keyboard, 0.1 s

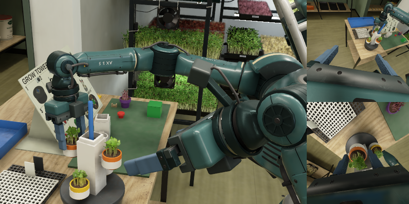R -193 533 907, 9 99 -8, 60 0 80, 56. L 24 298 489, -64 56 52, 63 0 77, 110. Base. Camera 737, 2 41 91, 100 -4 0

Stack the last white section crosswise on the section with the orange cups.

R> a2 r10 w1
